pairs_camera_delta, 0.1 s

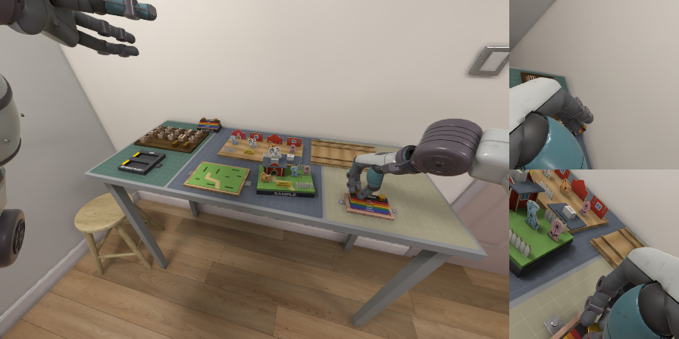R 323 66 577, 0 79 61, -16 -61 78, 8, tips 21 44 153, 34 70 153, 8 76 154. L -227 -267 354, 72 -25 65, 69 13 -71, 119, tips 21 14 152, 30 -130 154, 6 -130 154. Base. Camera 454, 0 -79 -62

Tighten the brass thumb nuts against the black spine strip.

R: position x=+1 y=+1 z=+2 rotation rx=-0.1 ry=+0.4 rz=+0.1 grip=-8 thumb thumb_x=+8 thumb_y=+19 thumb_z=-6 index index_x=-1 index_y=-4 index_z=-1 middle middle_x=-1 middle_y=-13 middle_z=-6 | L: position x=+0 y=+0 z=+1 thumb thumb_x=+0 thumb_y=+0 thumb_z=+0 | base forward=+0 left=+0 turn_left=+0.0
